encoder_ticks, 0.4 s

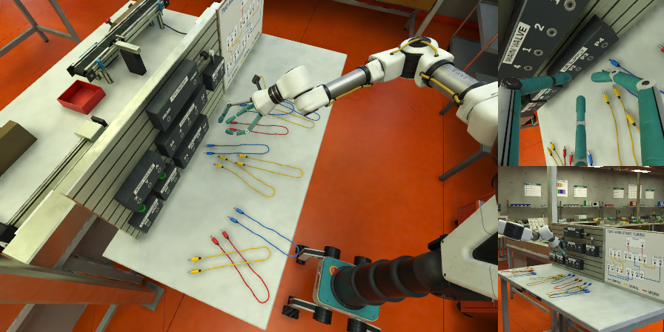R joints 62 65 -78 108 45 -36 -138, 722 -282 195, 72 29 -64, -61 -18 -77, 36, tips 0 -24 200, 21 12 199, -21 12 199. Torso joints 474. Base. Camera 480 235 899, 14 -47 -87, -95 -31 2
2750,2787,1160,3278,2558,1642,474,36,0,-24,200,21,12,199,-21,12,199,474,0,0,2048

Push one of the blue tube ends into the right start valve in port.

2768,2778,1134,3280,2593,1601,421,36,0,-24,200,22,13,200,-22,13,200,474,0,0,2048
